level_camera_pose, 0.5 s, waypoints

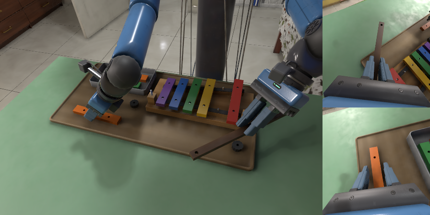R -239 483 453, -59 78 23, 36 0 93, 42. L 161 412 312, -57 78 -27, -43 0 90, 17. Base. Camera 515, -6 73 68, 100 8 0
R440621363441578523536500593042 L540603328443578473457500590017 B500500500

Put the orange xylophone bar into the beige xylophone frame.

R440622363441578523536500593019 L540603328443578473457500590010
